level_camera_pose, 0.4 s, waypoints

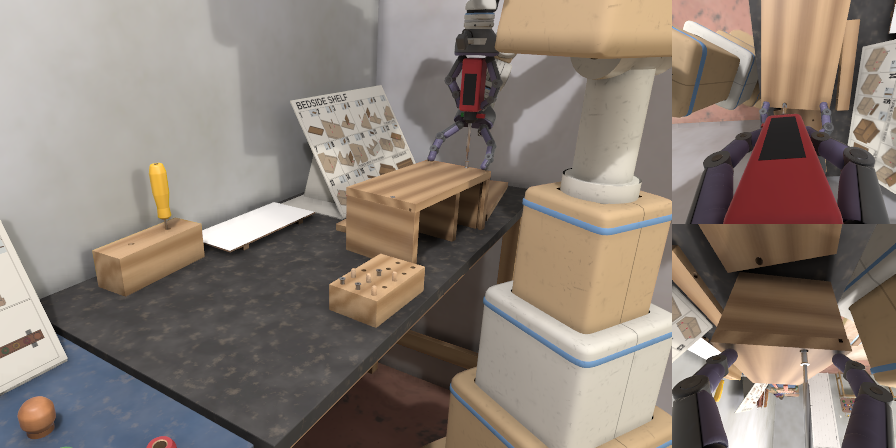R 274 283 1149, -41 75 -52, 79 1 -61, 111, tips 0 -63 146, 0 65 145. L 291 154 1133, 1 100 -2, -82 1 57, 34, tips 0 27 144, 0 -24 145. Base. Camera 430, 0 36 93, 100 0 0
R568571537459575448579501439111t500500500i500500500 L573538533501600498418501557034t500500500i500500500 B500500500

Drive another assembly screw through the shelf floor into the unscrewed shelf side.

R569574537461577449579500439095t500502501i500497502 L573542533501600498419501559019t500455473i500559454
